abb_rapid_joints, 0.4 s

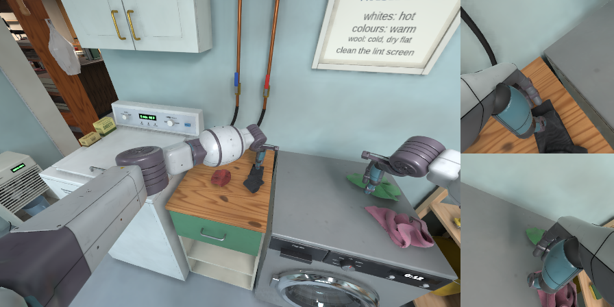R joints 82 69 -75 107 46 -70 69, 709 -439 1008, -1 0 -100, 91 -42 -1, 36, tips 21 30 153, 30 86 154, 6 86 154. L joints 86 15 -83 60 50 -56 44, 908 -29 892, -6 1 -100, -98 18 6, 27, tips 22 -36 152, 30 -82 154, 6 -85 154. Torso joints 530. Base. Head 9 37. Camera 162 13 1520, 79 12 -61, 15 -99 0
T_ROB_R: MoveAbsJ [81.9,69.2,-75.1,106.8,46.4,-70.1,69.2], vmax, fine, tool0;
T_ROB_R: g_MoveTo 36.0;
T_ROB_R: Set_thumb [21.3,29.7,153.1];
T_ROB_R: Set_index [29.8,86.0,154.1];
T_ROB_R: Set_middle [5.5,86.3,154.1];
T_ROB_L: MoveAbsJ [86.0,14.6,-83.3,60.2,50.1,-56.1,43.8], vmax, fine, tool0;
T_ROB_L: g_MoveTo 27.1;
T_ROB_L: Set_thumb [21.7,-36.0,152.0];
T_ROB_L: Set_index [29.8,-81.8,153.5];
T_ROB_L: Set_middle [6.0,-85.2,154.1];
Set_torso [530.1];
Set_base [0.0,0.0,0.0];
Set_head [8.6,37.3];

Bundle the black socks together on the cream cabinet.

T_ROB_R: g_MoveTo 36.2;
T_ROB_R: Set_thumb [21.3,29.6,152.8];
T_ROB_R: Set_index [29.7,86.8,154.0];
T_ROB_R: Set_middle [5.5,87.2,153.8];
T_ROB_L: MoveAbsJ [85.5,14.8,-83.3,60.3,49.9,-55.5,43.4], vmax, fine, tool0;
T_ROB_L: g_MoveTo 33.4;
T_ROB_L: Set_thumb [21.6,-31.8,152.5];
T_ROB_L: Set_index [29.8,-85.0,154.3];
T_ROB_L: Set_middle [6.0,-84.2,154.1];
Set_base [-0.1,0.0,0.0];
